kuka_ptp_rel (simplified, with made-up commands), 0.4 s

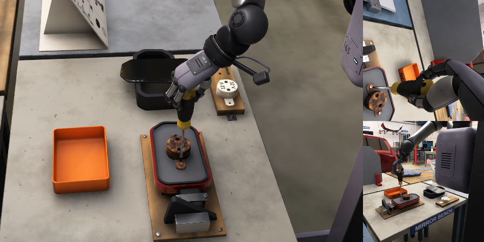R joints 131 15 52 118 73 59 -97, 461 17 237, 8 -28 -96, 95 31 -1, 26, tips 13 17 104, 20 55 105, 5 56 104, -8 36 46. Torso joints 810. Base. Camera 665 870 969, -17 -73 -67, -98 18 6

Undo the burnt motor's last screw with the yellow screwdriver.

PTP_REL {A1 -6.75, A2 -12.41, A3 0.74, A4 -23.96, A5 25.50, A6 24.76, A7 25.51}
GRIP(10.8)
SET_torso({t1 -1.1})
